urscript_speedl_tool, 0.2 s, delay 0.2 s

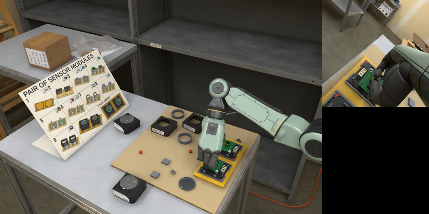R 158 785 757, 0 100 0, -38 0 -93, 2, tips 22 40 128, 24 69 130, 8 53 88, -14 49 78. Base. Camera 829, -2 58 82, 100 3 0

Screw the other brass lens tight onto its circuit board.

speedl(in_tool([0.000, -0.006, -0.004, -0.01, -0.02, 1.51]), a=5)
rq_move(255)
set_thumb([0.004, 0.011, -0.001])
set_index([0.005, -0.008, 0.002])
set_middle([0.000, 0.000, -0.009])
set_ring([0.000, 0.000, -0.008])
set_base([0.000, 0.000, 0.00])
